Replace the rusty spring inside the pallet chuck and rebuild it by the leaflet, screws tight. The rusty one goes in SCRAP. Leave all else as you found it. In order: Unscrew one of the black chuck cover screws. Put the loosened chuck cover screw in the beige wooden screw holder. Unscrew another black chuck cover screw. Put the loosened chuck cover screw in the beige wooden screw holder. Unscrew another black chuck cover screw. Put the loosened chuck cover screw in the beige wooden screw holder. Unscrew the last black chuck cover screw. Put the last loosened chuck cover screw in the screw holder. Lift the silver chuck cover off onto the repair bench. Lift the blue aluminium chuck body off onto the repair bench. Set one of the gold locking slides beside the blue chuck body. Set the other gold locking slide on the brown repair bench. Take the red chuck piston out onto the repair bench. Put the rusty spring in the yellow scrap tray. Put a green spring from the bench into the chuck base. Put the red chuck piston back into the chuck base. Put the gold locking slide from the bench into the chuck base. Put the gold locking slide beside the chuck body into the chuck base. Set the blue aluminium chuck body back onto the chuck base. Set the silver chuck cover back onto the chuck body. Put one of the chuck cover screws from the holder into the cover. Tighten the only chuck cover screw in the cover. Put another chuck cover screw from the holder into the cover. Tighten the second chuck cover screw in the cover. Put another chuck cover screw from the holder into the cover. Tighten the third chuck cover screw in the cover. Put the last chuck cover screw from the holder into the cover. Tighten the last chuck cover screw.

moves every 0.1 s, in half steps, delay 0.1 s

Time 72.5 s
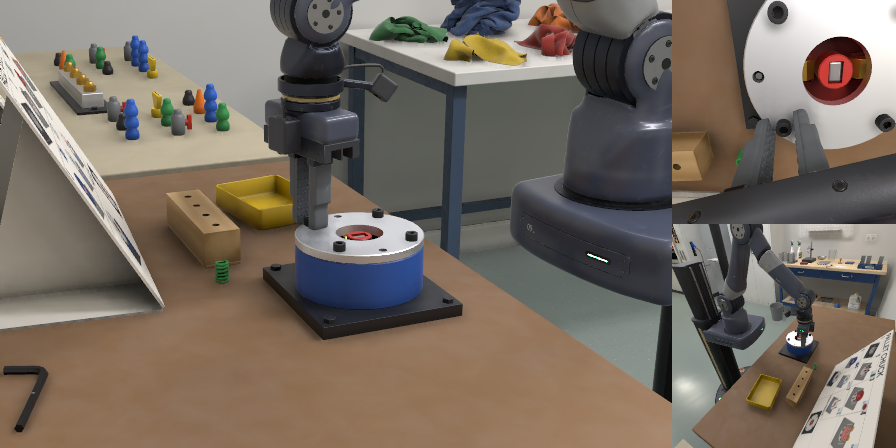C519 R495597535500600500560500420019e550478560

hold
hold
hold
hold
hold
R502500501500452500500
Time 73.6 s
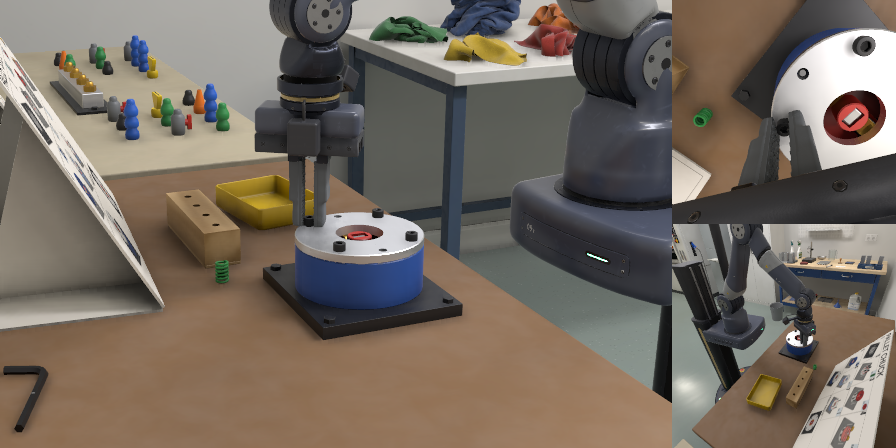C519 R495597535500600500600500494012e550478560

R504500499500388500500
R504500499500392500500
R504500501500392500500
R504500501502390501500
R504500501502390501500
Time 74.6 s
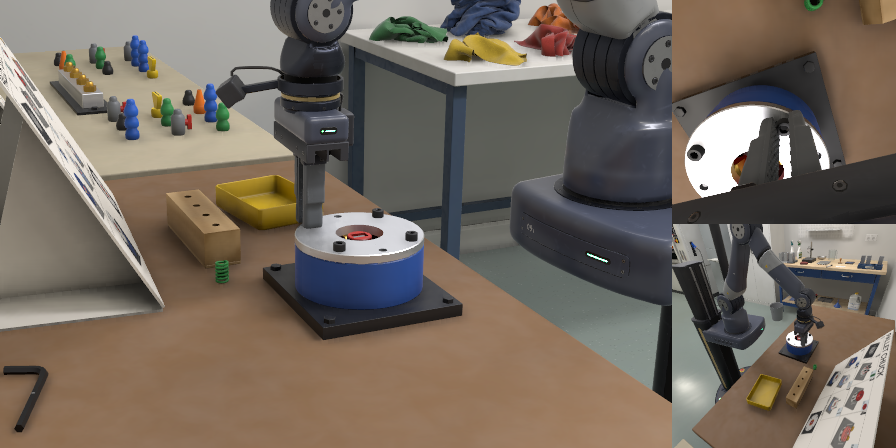C519 R495597535499600500455500589012e550478560

R504500501503392499500
R504500501500390500500
R504500501500390500500
R504500501502392501500
R504500501502392501500
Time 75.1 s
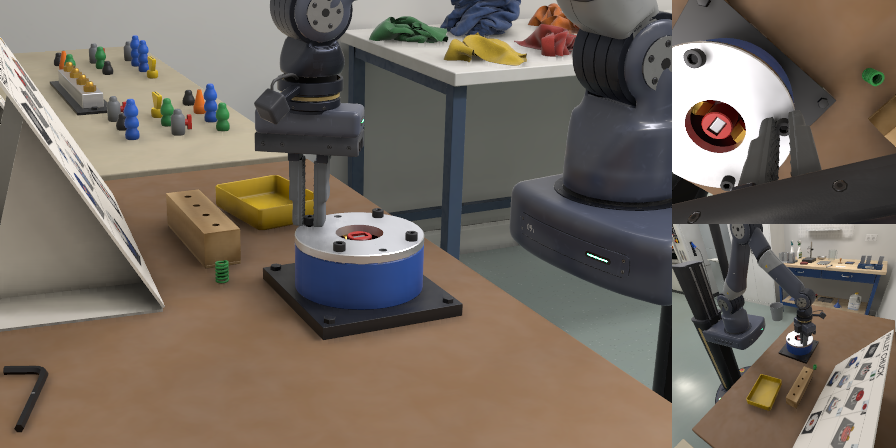C519 R495597535500600500400500507012e550478560

R504500501502390501500
R504500501502390501500
R504500501503392499500
R504500501501392498500
R504500501500390500500
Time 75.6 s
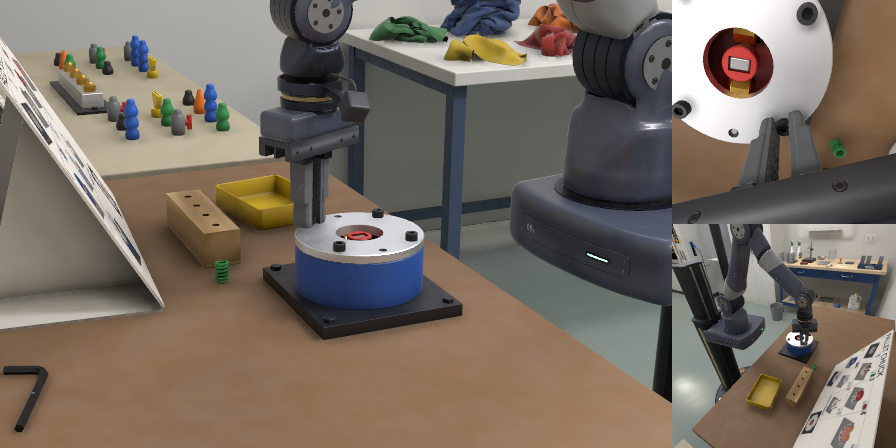C519 R495597535500600501444501417012e550478560

R504502501500390500500
R504502501500404500510
R504502501500482500507
R502502501500564500500
R500498500500602500500
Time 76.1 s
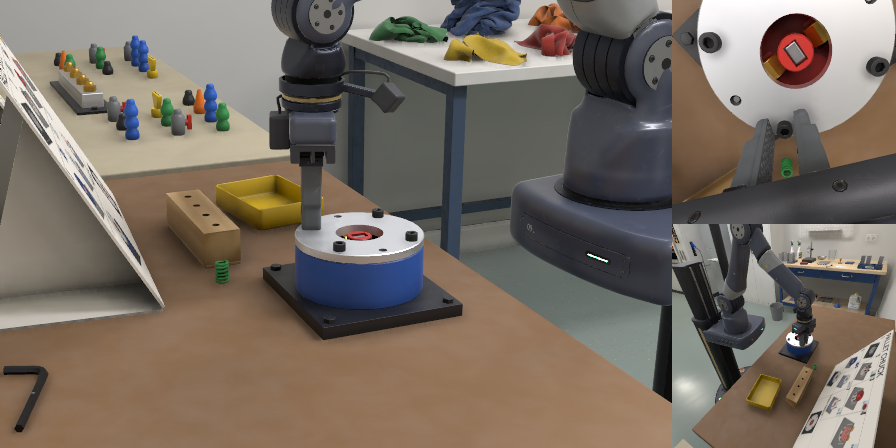C519 R496597535500600500496500400019e550478560

R499498502498608499500
R501498503498608499500
R501498503498612499500
R502500501500610500500
R500500500500610500500
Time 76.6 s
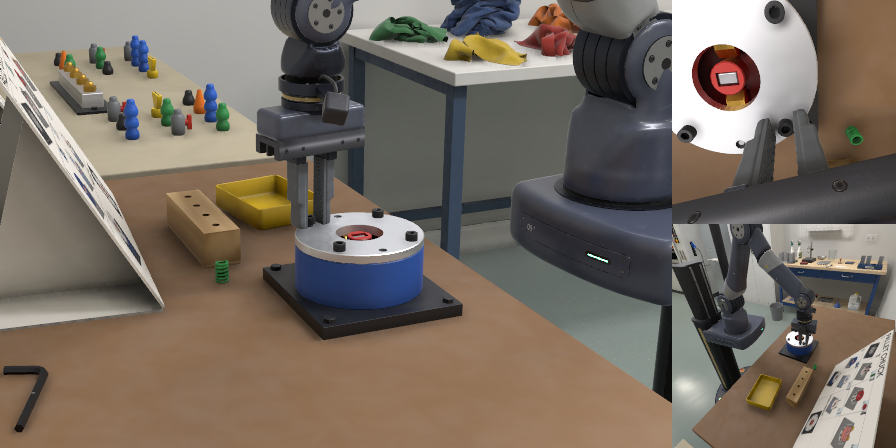C519 R496597535500600500412500453019e550478560

R500498500498608499500
R501498503498610499500
R501500503500610500500
R500500500500610500500
R500498500498608499500
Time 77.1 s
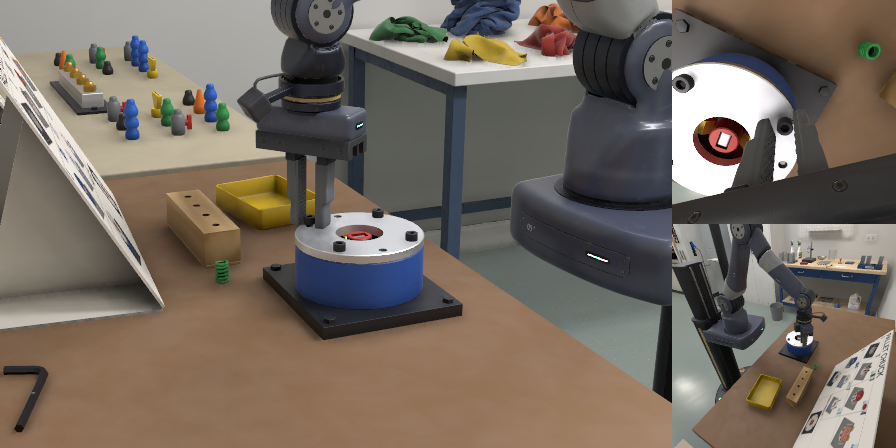C519 R495597535500600501415500552019e550478560

R501498503498610499500
R501500503500610500500
R502500501500610500500
R502498501498608499500
R502498501498608499500
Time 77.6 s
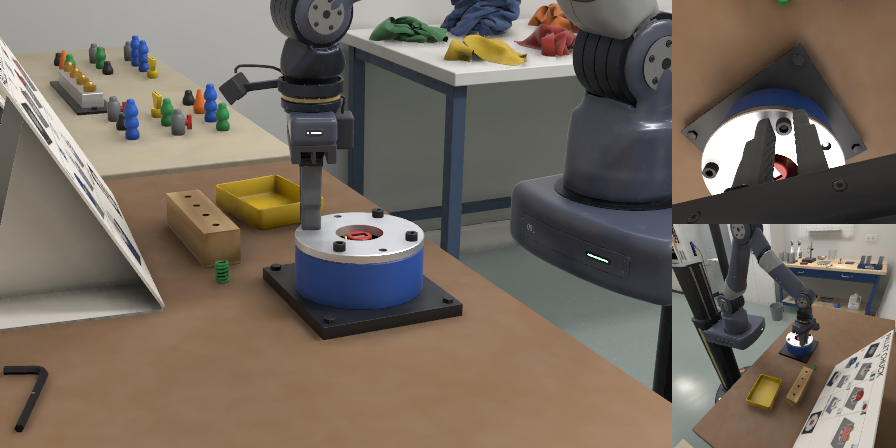C519 R496597535500600501502499600019e550478559

R499500502500610500500
R499500502500608500500
R502500501497610501500
R502498501497610501500
R502498501500606500500
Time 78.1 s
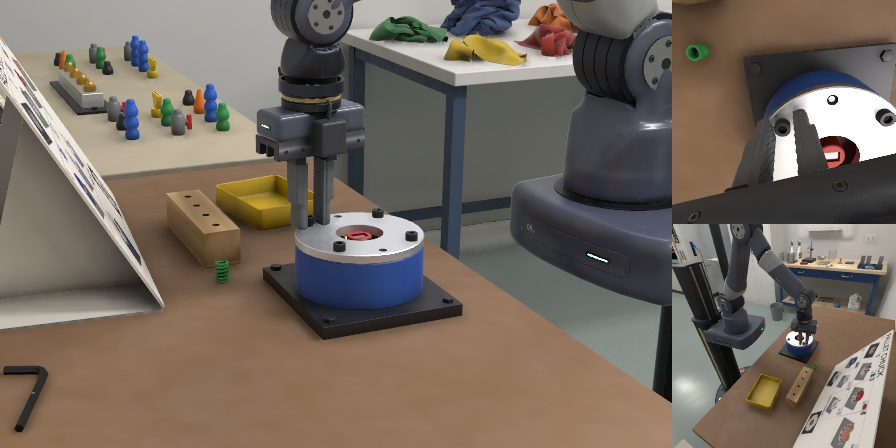C519 R496597535500600500588500548019e550478560

R499498502500608500500
R499500502498610499500
R499500502498610499500
R502500501500610500500
R502498501500600500500
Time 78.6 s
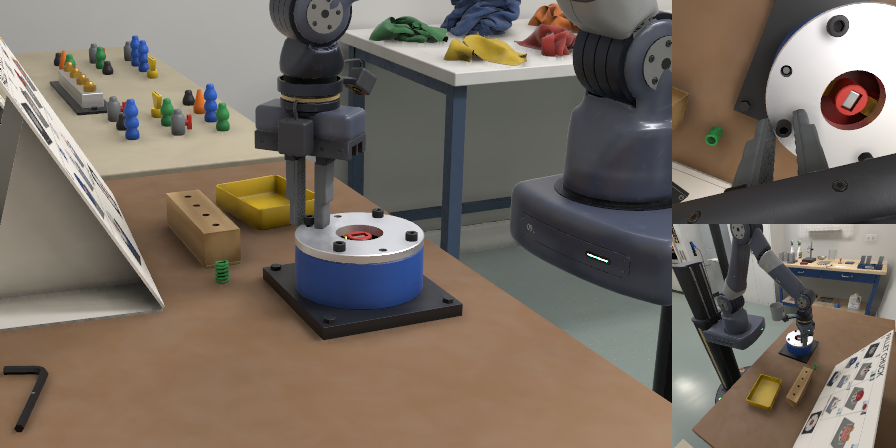C519 R495597535500600500585500448019e550478560

R502498501500562500500
hold
hold
R499500502500500500481
hold
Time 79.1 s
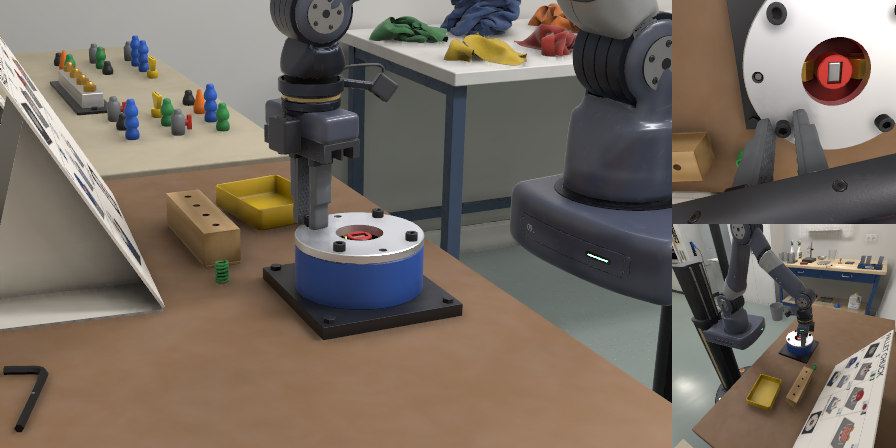C519 R496597535500600501560500420018e550478560

hold
hold
hold
hold
R502498501500454500500
R502498501500406500500
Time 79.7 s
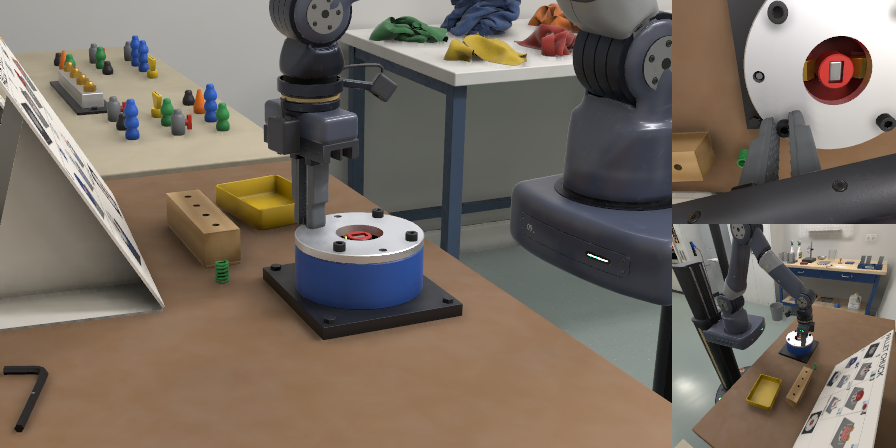C519 R495597535500600501564500423012e550478560

R502500501500390500500
R502500501500390500500
R503500499500392500500
R503500499500390500500
R504500499500392500500
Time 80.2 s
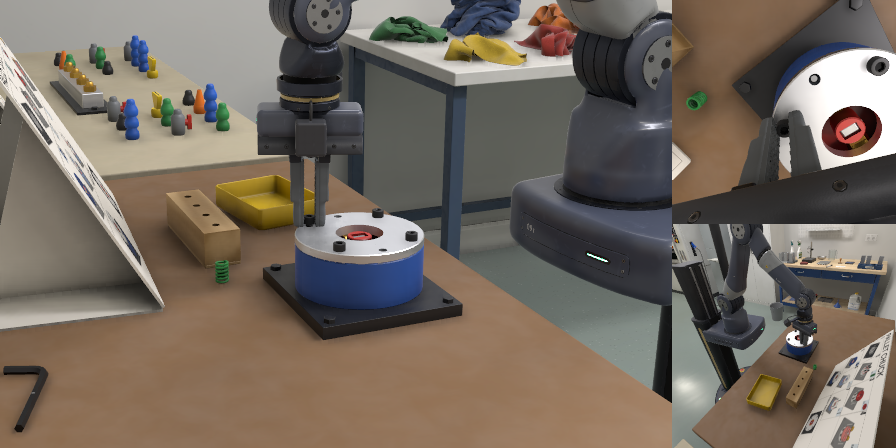C519 R495597535500600500599500515012e550478560

R504500499500390500500
R504500499500390500500
R504500499500392500500
R504500499502390501500
R504500501503390499500
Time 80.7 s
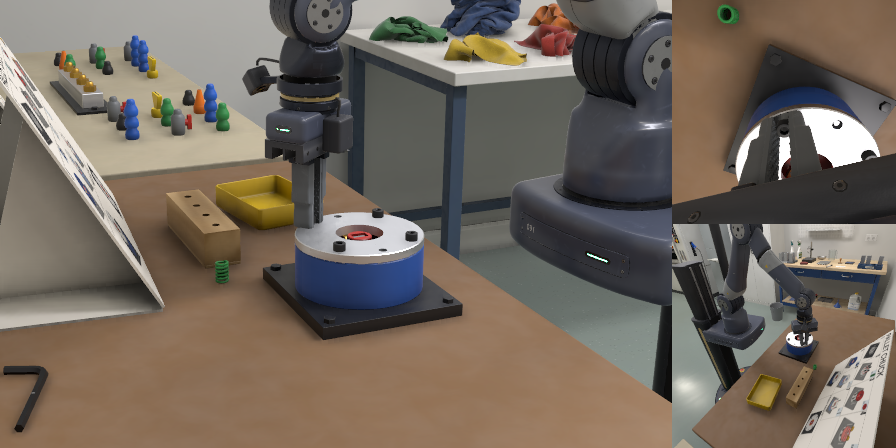C519 R495597535500600500537500593012e550478560

R504500501501390498500
R504500501501392498500
R504500501502390501500
R506500502502390501500
R504500501503390499500
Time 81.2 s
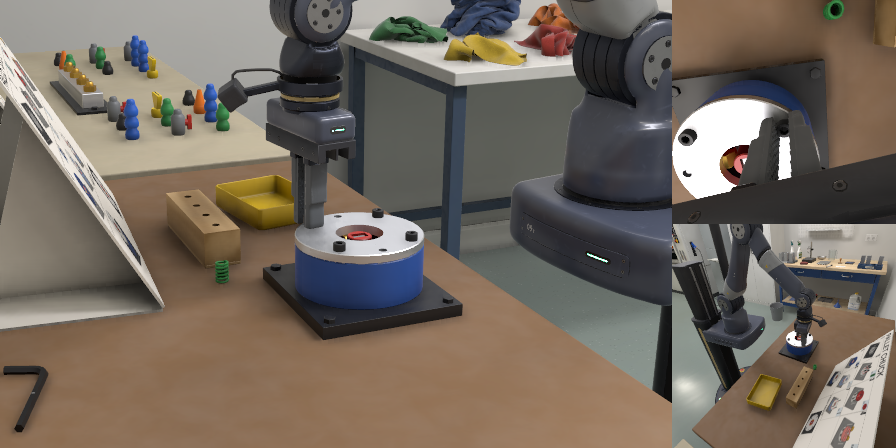C519 R495597535499600500438500579012e550478560

R504500501503390499500
R504500501500390500500
R504500501500390500500
R503500503502392501500
R503500503502392501500
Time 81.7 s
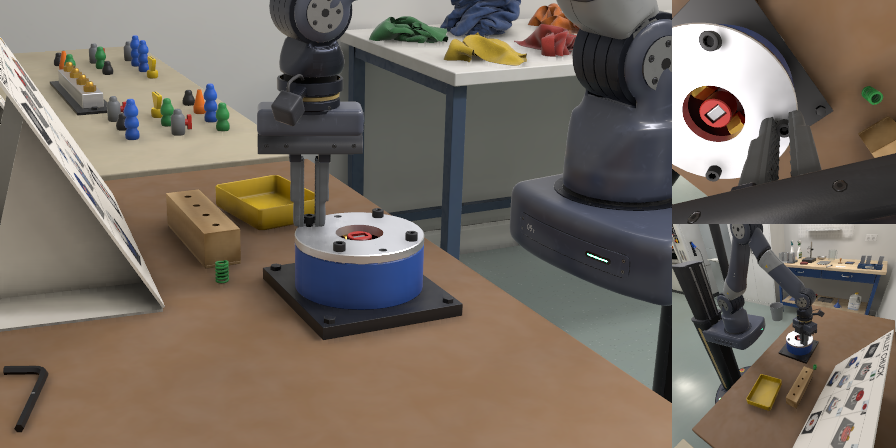C519 R495597535500600500401500485012e550478560

R503500503502392501500
R503500503502390501500
R503500503502390501500
R501500503502390501500
R502502501501392498500
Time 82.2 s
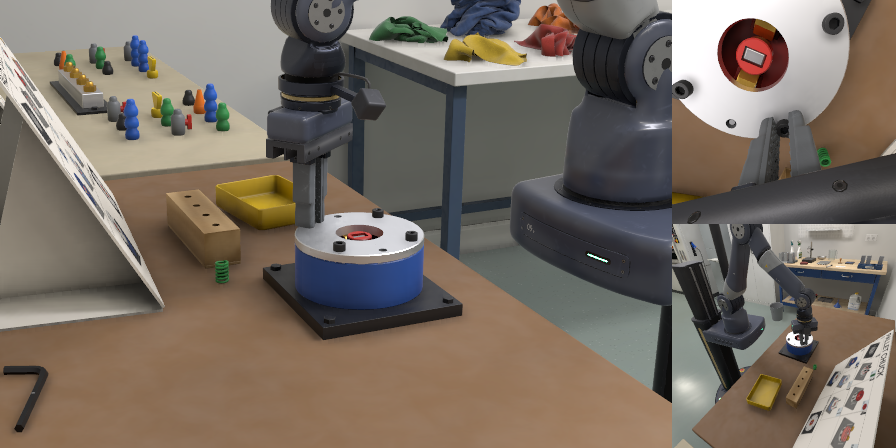C519 R495597535500600500462500407012e550478560

R502502501501404498510
R502502501500484500507
R502502501500566500500
R501498503500604500500
R499498502500610500500
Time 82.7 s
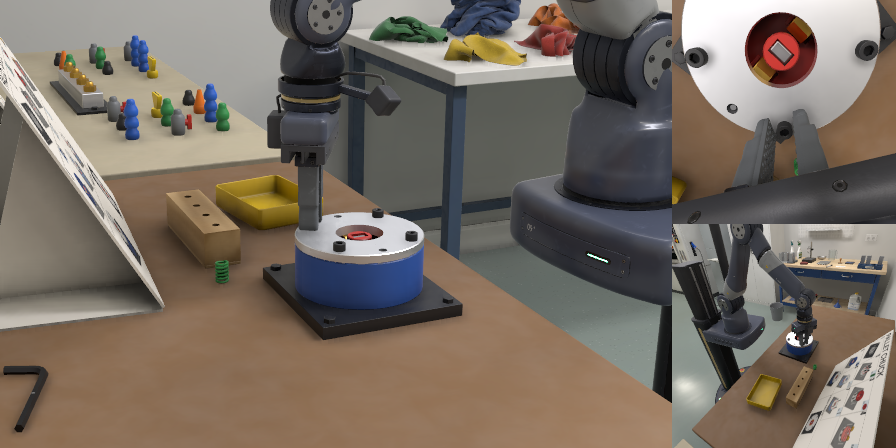C519 R496597535500600500477500403019e550478560

R500498500500610500500
R502498501498608499500
R501500503498608499500
R501500503500608500500
R500498500500610500500
